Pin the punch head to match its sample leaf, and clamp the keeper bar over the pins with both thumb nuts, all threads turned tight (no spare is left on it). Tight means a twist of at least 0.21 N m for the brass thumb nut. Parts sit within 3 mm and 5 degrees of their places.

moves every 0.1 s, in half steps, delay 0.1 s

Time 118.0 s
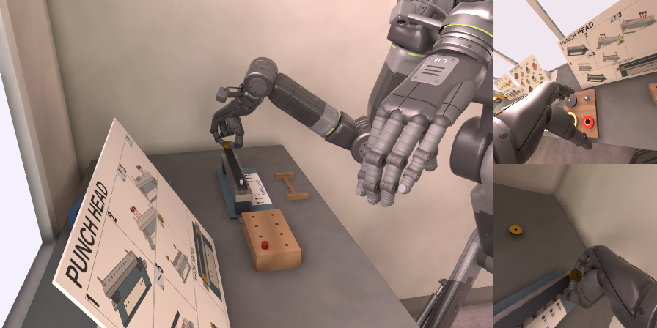C523 R487591502499600500431500572012t517527607i518565608m507545563r490542556l478542551e573581487 L545546362500600500581500558096t515512623i521394624m504394625r487393622l472396602e611501311

hold
Rt501504498i500495498
Rt499500500i500499500
Rt500499500i500501500
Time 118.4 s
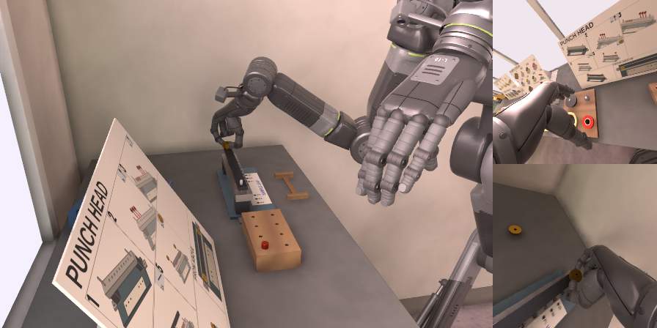C523 R487591502500600500431500572012t517527607i517565608m507545563r490542556l478542551e572581487 L545546362500600500581500558096t515512623i521394624m504394625r487393622l472396602e611501311

Rt500498500i501502500
R500500500t500497500i500502500
Rt500497500i500503500
hold
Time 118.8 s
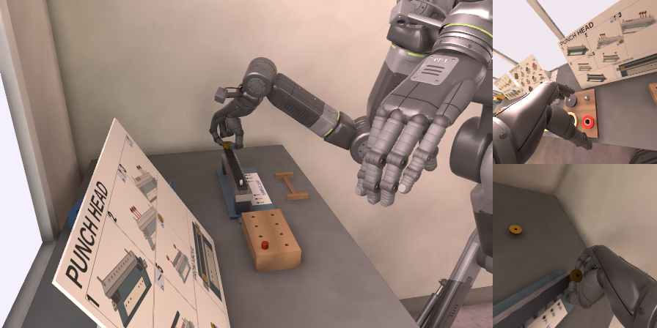C523 R486591502500600500431500572017t516524607i518568608m507545563r490542556l478542551e572581487 L545546362500600500581500558096t515512623i521394624m504394625r487393622l472396602e611501311

Ri499502500m500499504r500500503l501498502
R510496507500498500500t500501500m500498507r500499504l500499502
R525494522500496500500m500498507r501497504l500499504
R525494535500494500500m500500506r500499505l500499503
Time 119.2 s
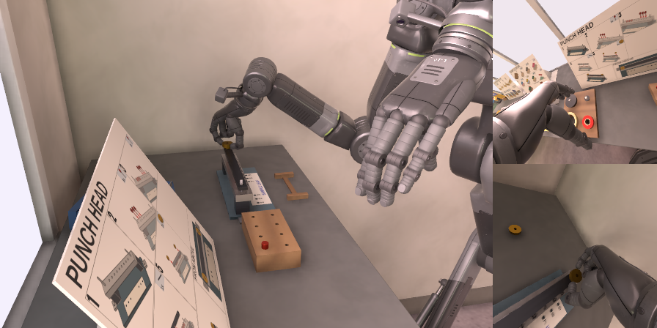C523 R488591504500600500430500571017t516524607i517570608m507543569r490541560l478541554e574581488 L545546362500600500581500558096t515512623i521394624m504394625r487393622l472396602e611501311

R504494537500492500500m500501504r500500504l501498504
R482496518500492500500m500501503r500501503
R472498483500492500500r500500502l501499503
R466498459502494501500r500500502
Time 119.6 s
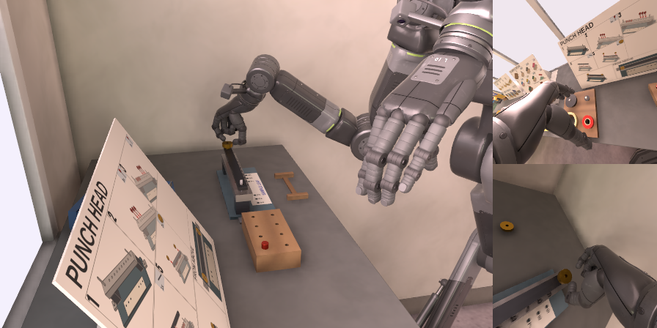C523 R487591508501600500427501568017t514524607i517570608m507543574r490540564l479539558e573580491 L545545362500600500581500558096t515512623i521394624m504394625r487393622l472396602e611501311

R456498452499494502500t503500500
R468498445499492502500t508500500
R498500435499492502500
R522502452501494502500t517504498
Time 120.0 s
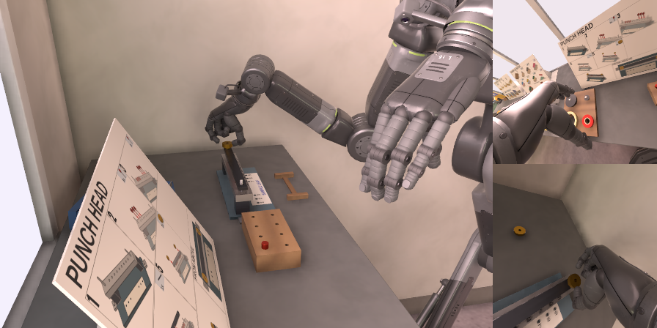C523 R484590499499600500423500564018t513523607i517570608m507544574r490540566l479539559e571580487 L546545362500600500581500558096t515512623i521394624m504394625r487393622l472396602e612501311

R535502500501496498500
R541498539500494500500t501500500
R545496546500492500500l500500501
R532498549500494500500
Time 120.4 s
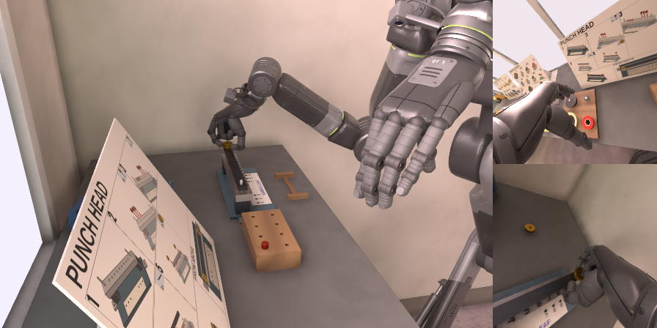C523 R489591502500600500420500561019t518524606i517574609m507544574r490540566l479539559e578581490 L545546362500600500581500558096t515512623i521394624m504394625r487393622l472396602e611501311

R490498547500494500500t499500500i500495498
R459496527500494500500
R457498490500492500500i500499500
R464498458500492500500e472496496
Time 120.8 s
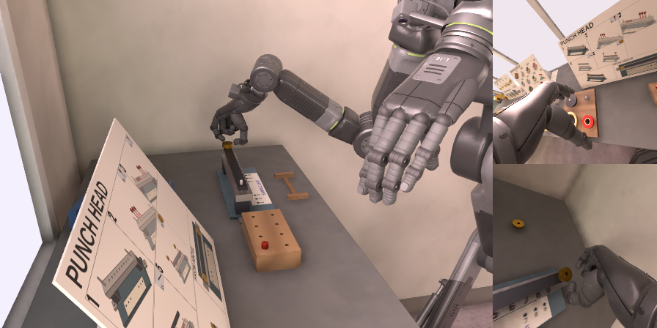C523 R486591508500600500418500557018t514523606i517569607m507544574r490540566l479539560e575580493 L545545362500600500581500558096t515512623i521394624m504394625r487393622l472396602e611501311

R461498447
R475500445499494502500
R508502438499494502500t514502499
R530504463500492500500t514505497
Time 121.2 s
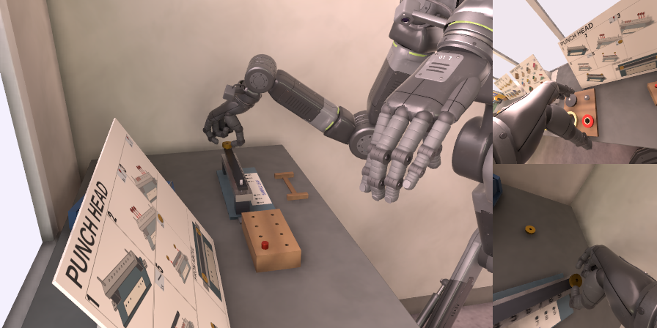C523 R484590499499600500415500553018t516523607i517569608m507544574r490540566l479539560e573580491 L546545362500600500581500558096t515512623i521394624m504394625r487393622l472396602e612501311

R538502507501494498500t503502499
R536498542500494500500t499500500
R539496551500494500500t497499501
R526498553500494500500
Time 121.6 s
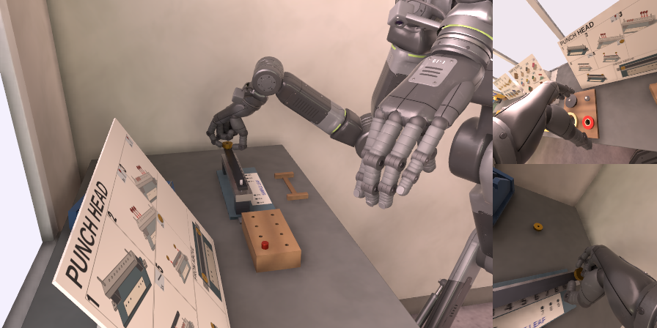C523 R489591502500600500413500549019t518524606i517574609m507544574r490540566l479539560e579581494 L545546362500600500581500558096t515512623i521394624m504394625r487393622l472396602e611501311

R487498546500494500500t499500500i500495498
R456496523500492500500
R456496485500492500500
R470498454500492500500
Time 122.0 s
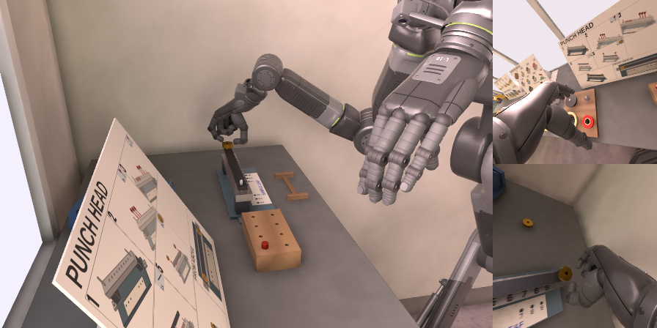C523 R486591508501600500411501545018t515523606i517569607m507544574r490540566l479539560e576579497 L545545362500600500581500558096t515512623i521394624m504394625r487393622l472396602e611501311

R469498443499494502500
R483500439499494502500
R515502442499494502500t513504499
R537502473502494501500t509506498
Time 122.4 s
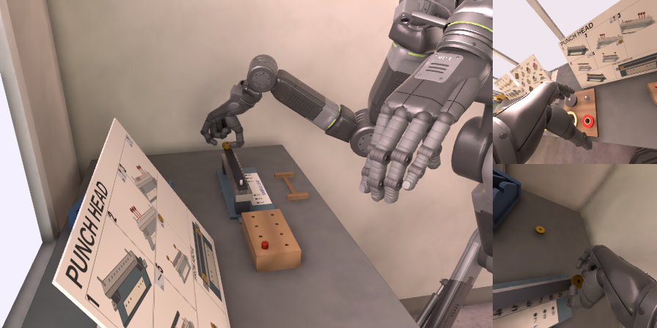C523 R484591498500600500409500541018t517523607i517569607m507544574r490540566l479539560e574580494 L546545362500600500581500558096t515512623i521394624m504394625r487393622l472396602e612501311

R540500514500494500500t502502500
R530496546500494500500t498500500
R532496555500492500500
R517498555501494498500t498499500i500497500
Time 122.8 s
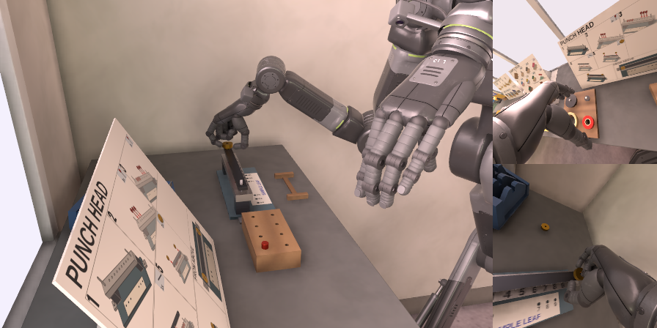C523 R489591502500600500407500537018t518525606i517574608m507544574r490540566l479539560e581580497 L545546362500600500581500558096t515512623i521394624m504394625r487393622l472396602e611501311

R479498544500494500500e484486533
R454496516500494500500
R462498479500492500500
R477500452500492500500
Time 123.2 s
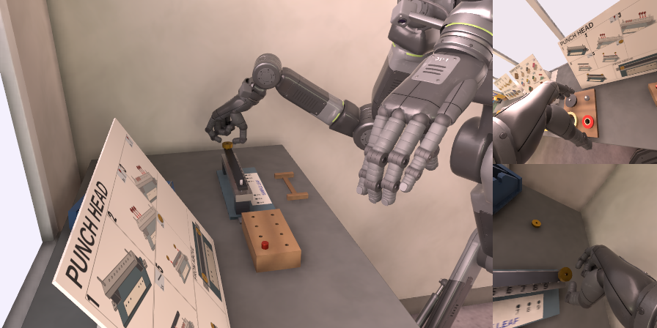C523 R485591507501600500406501533017t514524606i517569608m507544574r490540566l479539560e577578502 L545545362500600500581500558096t515512623i521394624m504394625r487393622l472396602e611501311

R476498439499494502500
R489500438499494502500
R521502444499494502500t513503499
R538502478502494501500t510505498
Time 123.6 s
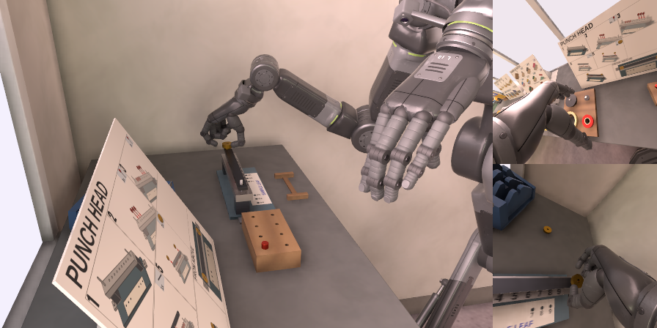C523 R484591498500600500404500528017t516523607i517569608m507544574r490540566l479539560e576579498 L546545362500600500581500558096t515512623i521394624m504394625r487393622l472396602e612501311

R536500519500494500500t502501499
R525496549500492500500t499500500
R525496557500492500500t497499500
R509500555501494498500i499498499
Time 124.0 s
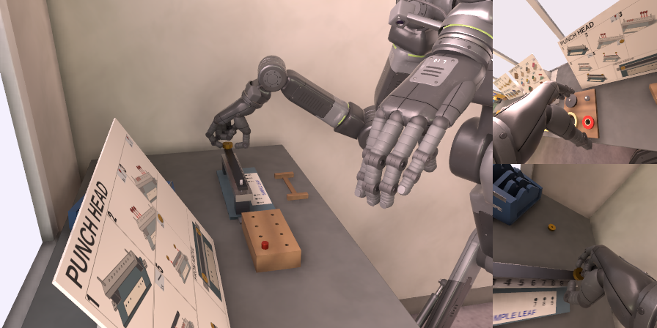C523 R489591503500600500403500524019t518525606i517574609m507544574r490540566l479539560e583578502 L545546362500600500581500558096t515512623i521394624m504394625r487393622l472396602e611501311

R472500538500494500500i500495498
R452498509500494500500
R464496475500494500500
R484498449500494500500
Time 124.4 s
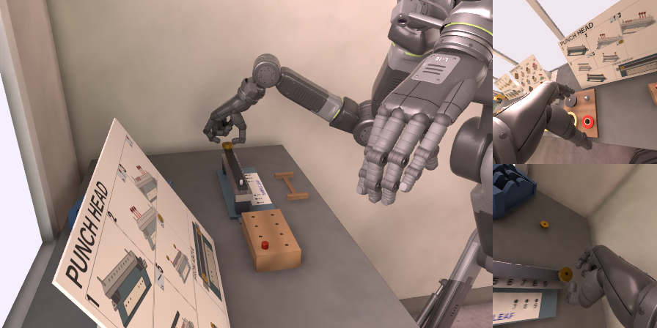C523 R484591507500600500402500520018t515523606i517569607m507544574r490540566l479539560e578576505 L545545362500600500581500558096t515512623i521394624m504394625r487393622l472396602e611501311

R486498435499492502500i500501500
R498498437499492502500t507502500
R528500448499492502500t512504499
R542500485500494500500t507505498
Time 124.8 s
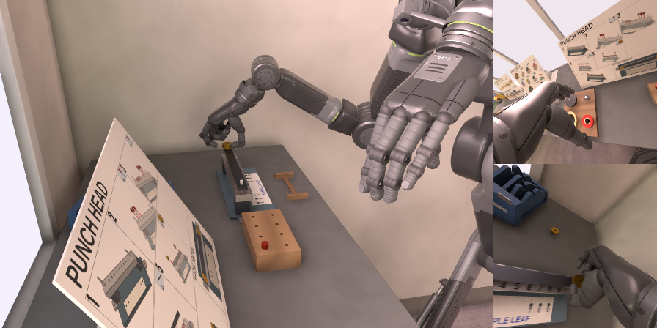C523 R485591498499600500401499515018t517524607i517570607m507544574r490540566l479539560e578578502 L546545362500600500581500558096t515512623i521394624m504394625r487393622l472396602e612501311

R535500523501494498500t501501500
R516498551500494500500
R514498560500492500500t498499500
R500500556500494500500i499497500
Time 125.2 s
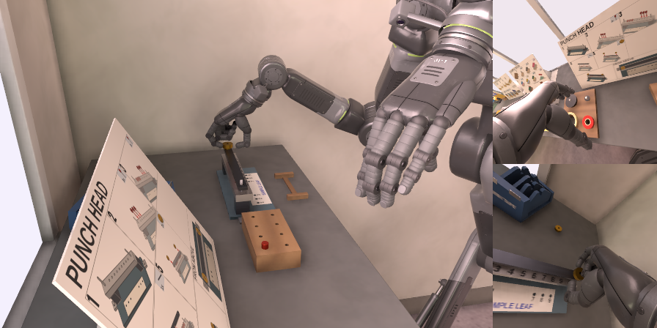C523 R489591503500600500401500510019t518525606i517574608m507544574r490540566l479539560e583577506 L545546362500600500581500558096t515512623i521394624m504394625r487393622l472396602e611501311

R467498534500494500500i500495500
R451496502500494500500i500497500
R468496468500492500500
R490498447500492500500i500501500
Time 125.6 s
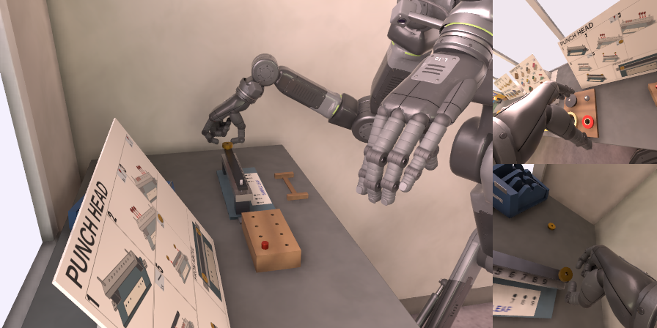C523 R484591507500600500400500506018t515523606i517569608m507544574r490540566l479539560e578575509 L545545362500600500581500558096t515512623i521394624m504394625r487393622l472396602e611501311

R492498433499494502500i500501500
R489498436499494502500
R485502452t512503500
Rt508505498
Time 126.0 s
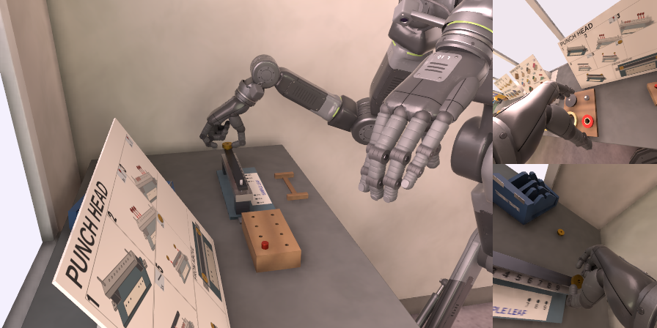C523 R483591497499600500400499502018t517523607i517570608m507544574r490540566l479539560e577576506 L546545362500600500581500558096t515512623i521394624m504394625r487393622l472396602e612501311

Rt502502499
Rt498500500
hold
Rt498499500
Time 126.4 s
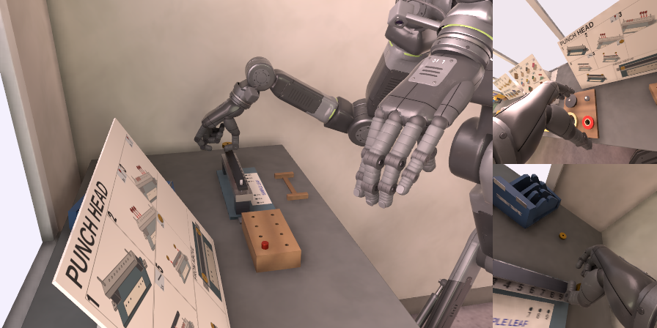C523 R482591497500600500400500502016t518525607i517570608m507544574r490540566l479539560e576576506 L545546362500600500581500558096t515512623i521394624m504394625r487393622l472396602e611501311

R504496499
R504496499
hold
R504498501
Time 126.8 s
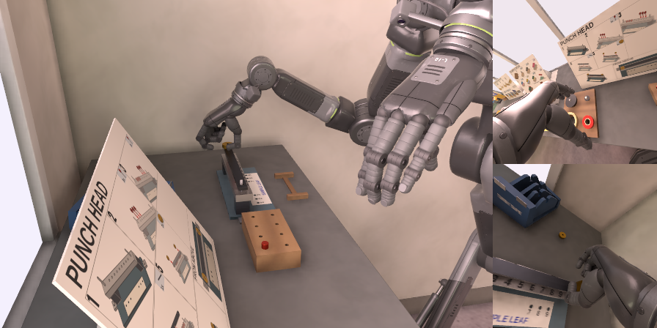C523 R482591497500600500400500502017t517524606i517570608m507544574r490540566l479539560e577576506 L545546362500600500581500558096t515512623i521394624m504394625r487393622l472396602e612501311

hold
hold
hold
R534496497500498500500
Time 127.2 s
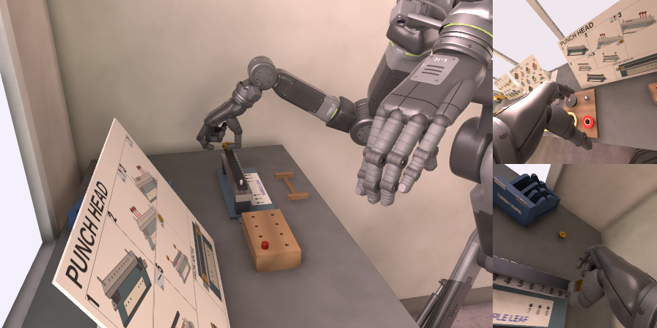C523 R483591498500600500400500502017t517524606i517570608m507544574r490540566l479539560e577576506 L545546362500600500581500558096t515512623i521394624m504394625r487393622l472396602e611501311

R561498499501496498500
R551498517501494498500
R518498539500492500500
R500498556500492500500
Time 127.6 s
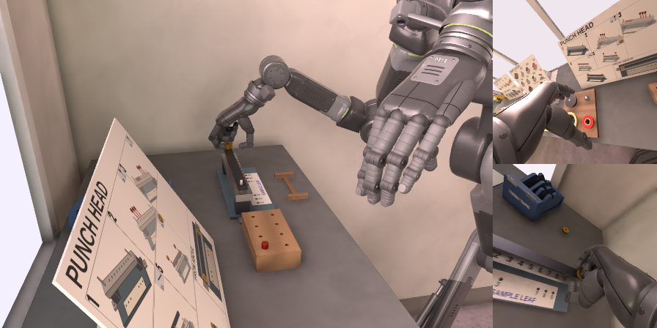C523 R490591499500600499400500498018t517524606i518571608m507544574r490540566l479539560e584576508 L546546362500600500581500558096t515512623i521394624m504394625r487393622l472396602e612501311

R499498566500496500500
R478500548501496498500i499494498
R453500518500494500500i500493498
R458496479500492500500i500498499
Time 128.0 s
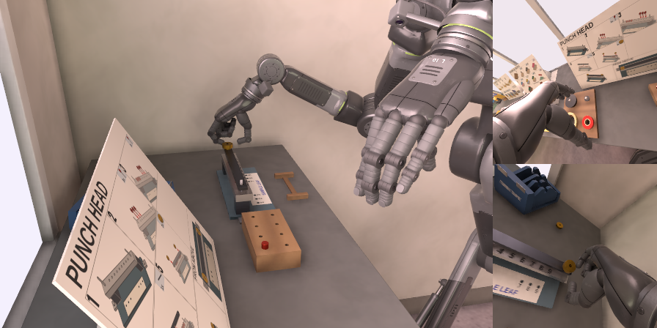C523 R486591508500600500400500495017t517524606i517569607m507544574r490540566l479539560e581573512 L545545363500600500581500558096t515512623i521394624m504394625r487393622l472396602e611501311

R486496454500492500500
R503498438500494500500i500501500
R505498435499494502500t504501500
R525500451499494502500t507502499
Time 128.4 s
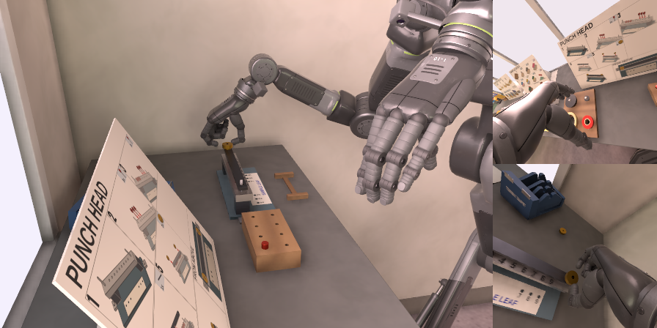C523 R485591500501600500400501490020t514522608i517569607m507544574r490540566l479539560e579574511 L546545363500600500581500558096t515512623i521394624m504394625r487393622l472396602e612501311

R547498482499492502500t505504498
R542500521500492500500t501501499
R512498545500494500500t499500500
R496498557500494500500
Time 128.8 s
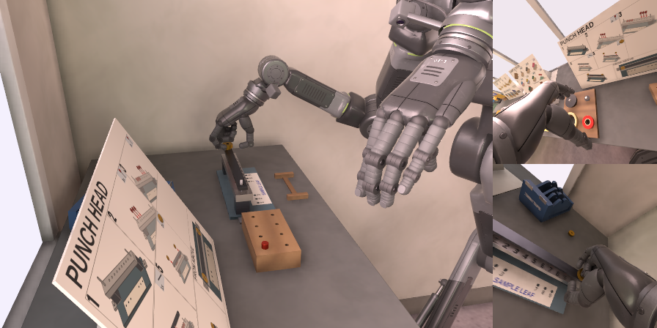C523 R490591499500600499401499484017t518525606i518570607m507544574r490540566l479539560e585574512 L545546362500600500581500558096t515512623i521394624m504394625r487393622l472396602e611501311

R494498565502494499500
R473502542501494498500i499495499
R450500508500494500500i500493499
R460496472500494500500i500498500
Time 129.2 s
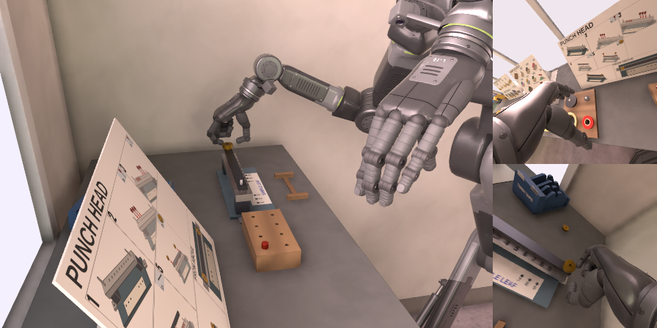C523 R485591508500600500402500481017t517524606i517569608m507544574r490540566l479539560e580571516 L545545363500600500581500558096t515512623i521394624m504394625r487393622l472396602e611501311

R493496452500494500500
R511496441500494500500i500501500
R515498436499492502500
R532500455499492502500t508502499
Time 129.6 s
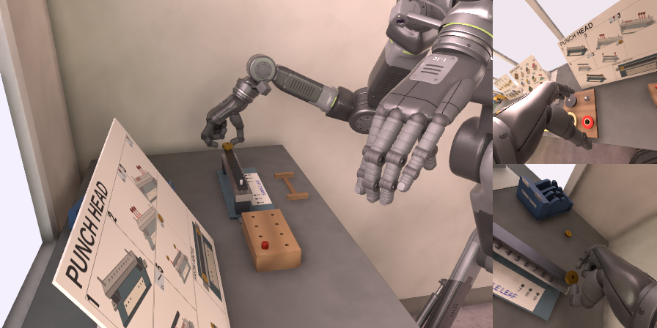C523 R485591500501600500403501476020t514521608i517569608m507544574r490540566l479539560e579571515 L546545363500600500581500558096t515512623i521394624m504394625r487393622l472396602e612501311

R549498489500494500500t505504498
R536500525501494498500t501501499
R506498543500494500500t499500500
R488498557500492500500
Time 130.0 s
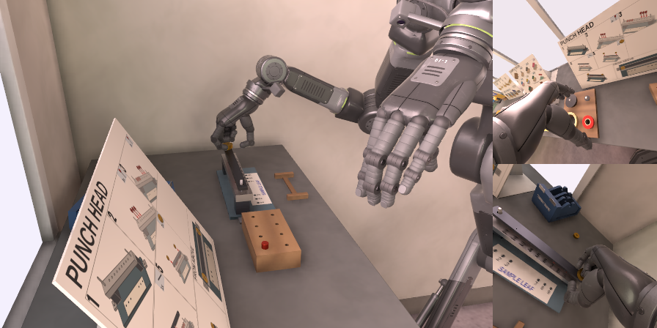C523 R490591500500600499404500471017t518525606i518570608m507544574r490540566l479539560e584571516 L545546362500600500581500558096t515512623i521394624m504394625r487393622l472396602e611501311

R486498563502494501500
R468500537500494500500i499495499
R450500500500494500500i500494498
R464496467500494500500i500498499
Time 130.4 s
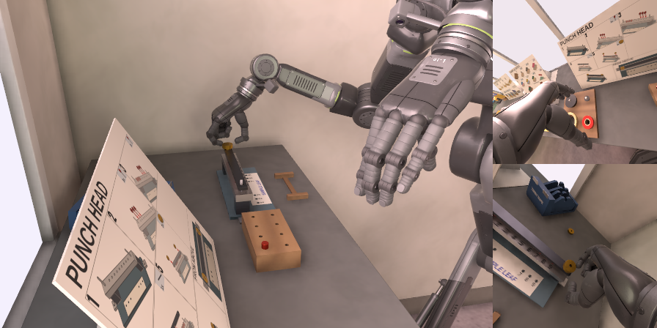C523 R484591508500600500405500467017t517524606i517569608m507544574r490540566l479539560e579568519 L545545363500600500581500558096t515512623i521394624m504394625r487393622l472396602e611501311

R499498452500494500500
R521498444500494500500i500501500
R522498438498492501500
R537500459500492500500t508502500i500501501e529514488
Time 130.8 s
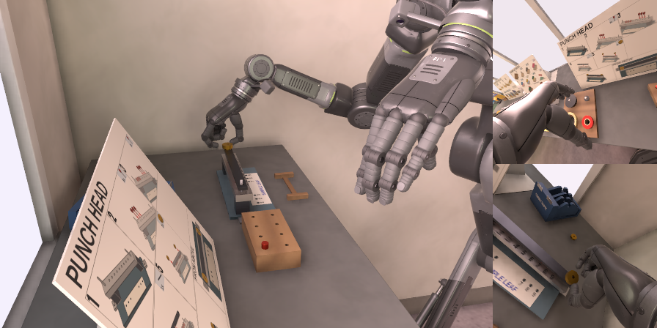C523 R486591500500600500407500463019t514522608i517569607m507544574r490540566l479539560e579569518 L546545363500600500581500558096t515512623i521394624m504394625r487393622l472396602e612501311

R549498496500494500500
R535500531501494498500t501501499
R498498541500494500500t499500500
R473498528500492500500
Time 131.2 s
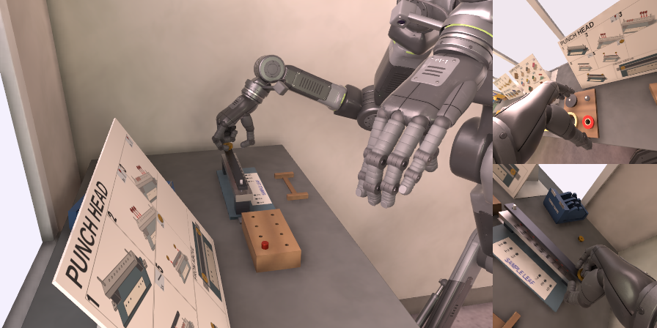C523 R491591500500600499409500458017t518524606i518570608m507544574r490540566l479539560e584569519 L545546362500600500581500558096t515512623i521394624m504394625r487393622l472396602e612501311

R471498514502494501500t499500500
R482500503i499497499
hold
hold
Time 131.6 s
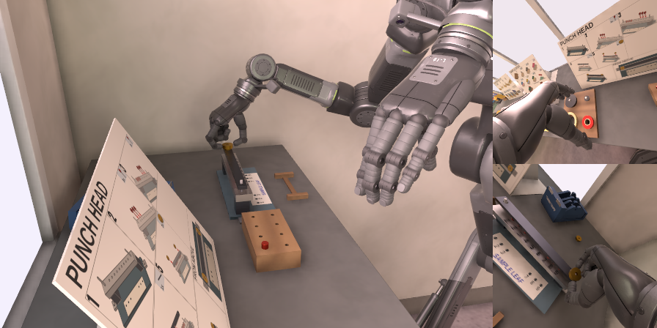C523 R487592503501600500410500456017t517524606i517570608m507544574r490540566l479539560e580568520 L545546362500600500581500558096t515512623i521394624m504394625r487393622l472396602e611501311

hold
hold
hold
hold
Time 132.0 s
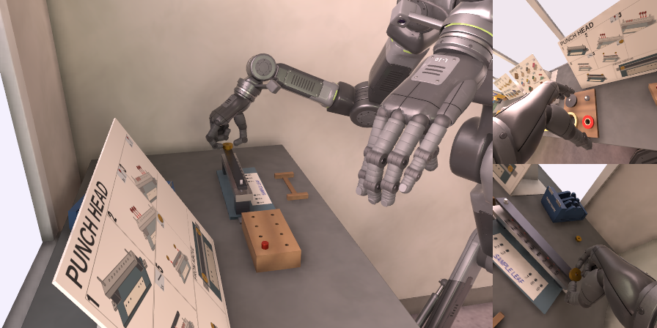C523 R487591503500600500410500456017t517524606i517569608m507544574r490540566l479539560e580568520 L545546362500600500581500558096t515512623i521394624m504394625r487393622l472396602e612501311

R497500497
R495500496
R495500494
hold
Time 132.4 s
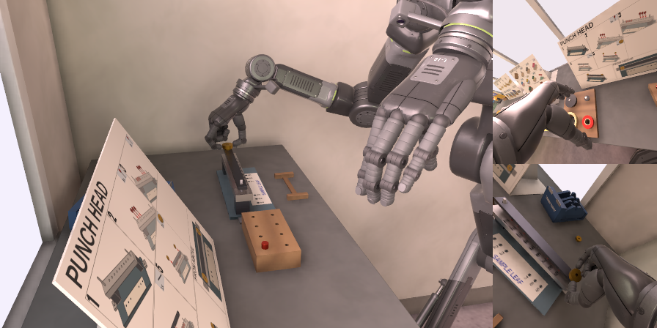C523 R486592502500600500410500456017t517524606i517569608m507544574r490540566l479539560e579568520 L545546362500600500581500558096t515512623i521394624m504394625r487393622l472396602e612501311

hold
hold
R493478496t499496500i499504500
R484460491t499495500
R464456481500502500500
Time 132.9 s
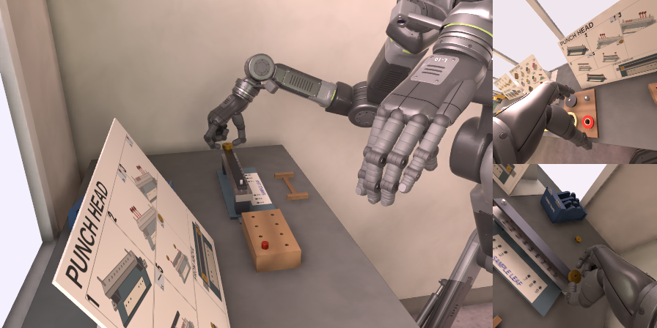C523 R485589502500600500410500456022t516521606i517572608m507544574r490540566l479539560e577567520 L545546362500600500581500558096t515512623i521394624m504394625r487393622l472396602e612501311

R444472469500504500500t500499500i500501500
R421486456500506500500
R404494449500506500500t500501500
R392498443500506500500
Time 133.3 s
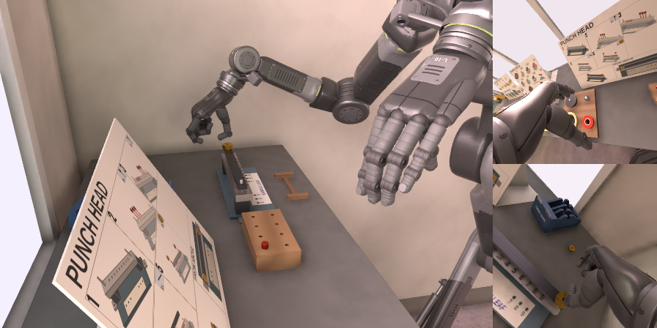C523 R472585495501600500409501459023t516520606i517573608m507544574r490540566l479539560e564564518 L545546362500600500581500558096t515512623i521394624m504394625r487393622l472396602e612501311

R384504441499506502500
R388522440501508502500
R399544446
R425568457499506502500
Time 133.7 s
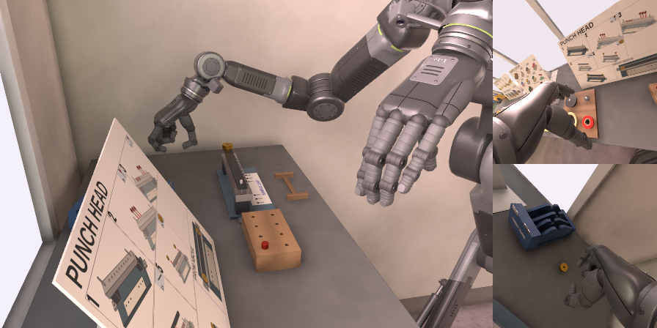C523 R451590484501600500407501463023t516520606i517573608m507544574r490540566l479539560e546560509 L545546362500600500581500558096t515512623i521394624m504394625r487393622l472396602e612501311

R453578474
R479576486
R493560494
R501534498501500502500
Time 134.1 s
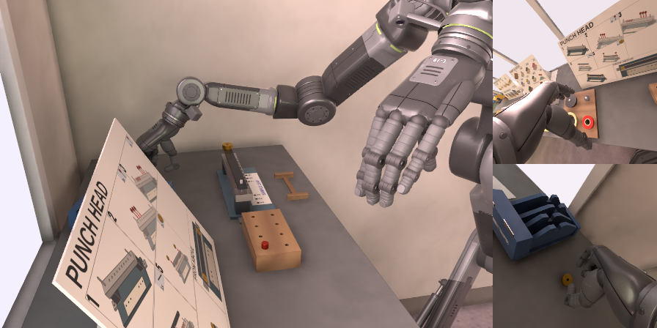C523 R444603481501600499407501464023t516520606i517573608m507544574r490540566l479539560e542561502 L545546362500600500581500558096t515512623i521394624m504394625r487393622l472396602e612501311

hold
hold
hold
R502498499
hold
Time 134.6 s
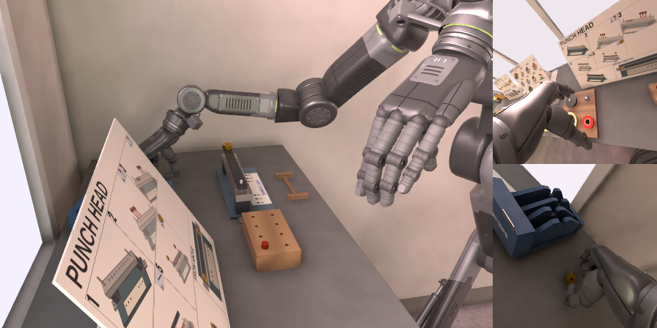C523 R444605481500600500407500464023t516520606i517573608m507544574r490540566l479539560e542561501 L545546362500600500581500558096t515512623i521394624m504394625r487393622l472396602e612501311

hold
R504496501
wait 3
R503510503t500503500i500497500
R505524506t501505500i501495500
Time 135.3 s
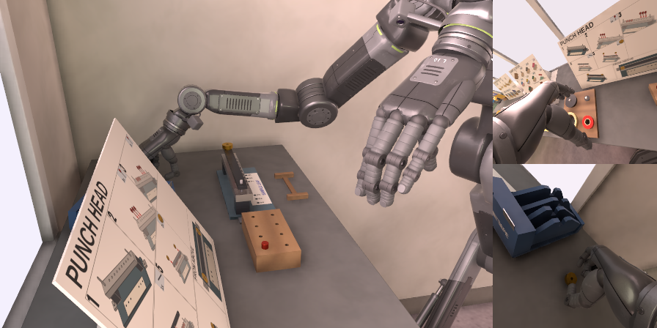C523 R444605481500600500407500464023t516521606i517573608m507544574r490540566l479539560e543562502 L545546362500600500581500558096t515512623i521394624m504394625r487393622l472396602e612501311

R505528504i501495500
R504518501t501503500i501495500
Ri500495500
R502502499t499497500i500495500
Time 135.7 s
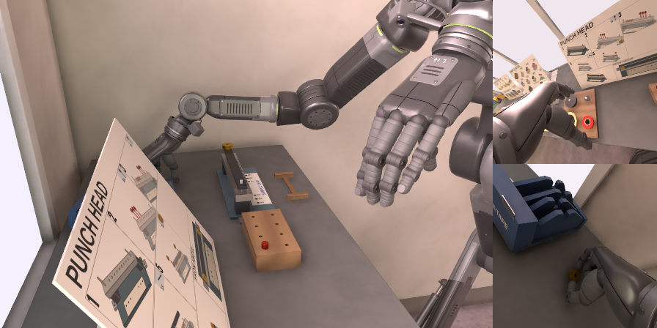C523 R444610482500600500407500464014t517525606i518567608m507544574r490540566l479539560e543562501 L545546362500600500581500558096t515512623i521394624m504394625r487393622l472396602e612501311

Rt499499499i500499499
Rt500504499i501497498m500500498r500500498l500501498
Rt501508498i501494497m500500497r500500497l501500497
Rt501508498i501492497m500500497r500500497l501500497
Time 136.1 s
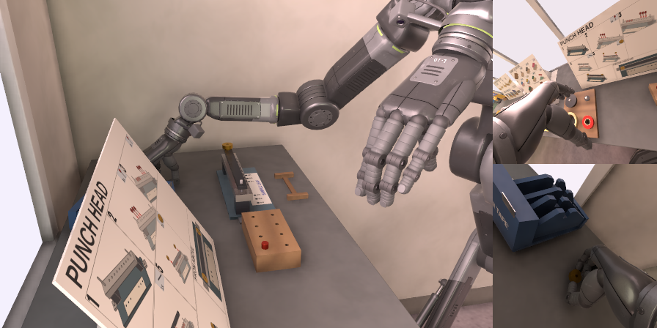C523 R444610482500600500407500464013t517525606i518565607m507544573r490540565l479539559e543562501 L545546362500600500581500558096t515512623i521394624m504394625r487393622l472396602e612501311

Rt501509497i502490496m500500497r500500497l501501497
Rt500505498i501493497m500500497r500500497l501500497
R502492501t500503499i501495498m500500497r500500497l500500498
R502486501t499502499m500500497r500500497l500500498
